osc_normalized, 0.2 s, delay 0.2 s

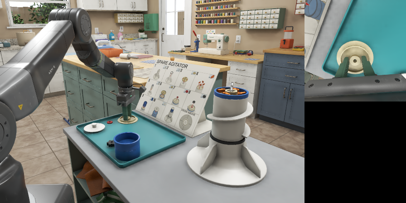R 743 -201 22, 0 0 -100, -95 32 0, 33. Base. Camera -296 -319 437, 95 0 -31, -1 -100 -2

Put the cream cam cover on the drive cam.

[-0.005, -0.002, 0.069, 0.000, 0.000, 0.000, 0.63, 0.000, 0.000, 0.000]
